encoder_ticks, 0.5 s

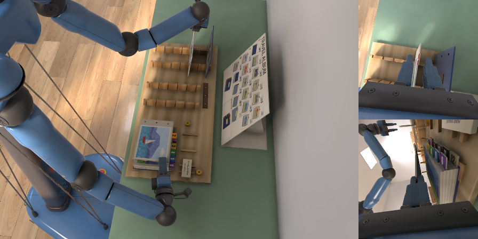R joints 15 16 54 79 -109 157, 458 -100 87, -12 99 -6, 0 -6 -100, 2. L joints 22 34 77 -33 -100 -126, 573 538 201, -6 55 -83, 99 -6 -11, 24. Torso joints 723. Base. Camera 545 -805 1399, -2 57 -82, 100 4 0
2215,2226,2660,2943,812,3837,2,2294,2439,2920,1676,914,617,24,723,0,0,2048

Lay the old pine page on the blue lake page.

2217,2228,2656,2942,809,3835,0,2294,2433,2907,1678,930,627,24,723,0,0,2048
